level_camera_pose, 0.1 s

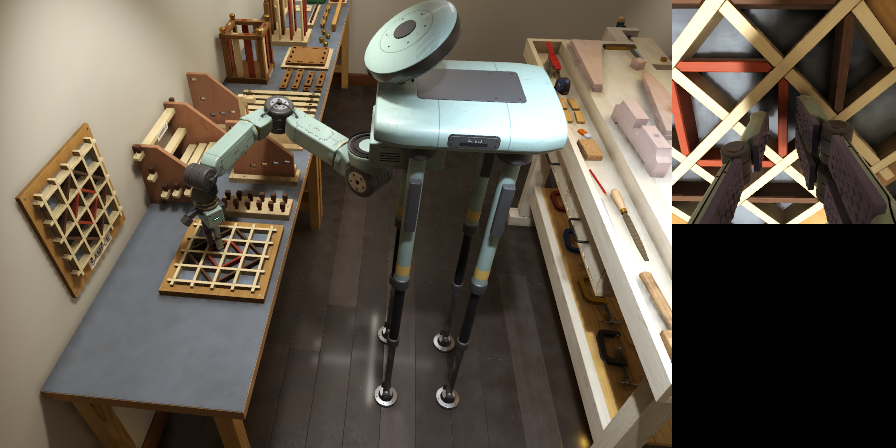R -380 1082 1100, 1 100 -1, -62 2 78, 24. Base. Camera 1133, -1 68 74, 100 1 0
R405770525501600499438502578024 B500500500

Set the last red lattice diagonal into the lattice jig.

R402763528501600499438502578023
